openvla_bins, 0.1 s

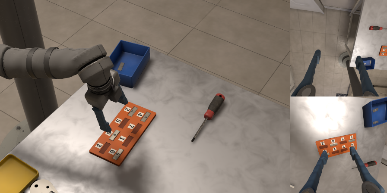R -89 47 1293, 14 50 86, 46 -80 39, 80. L 255 -401 1455, 2 69 73, -61 58 -54, 124. Camera 1886, -2 -69 -73

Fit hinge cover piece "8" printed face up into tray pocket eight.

done
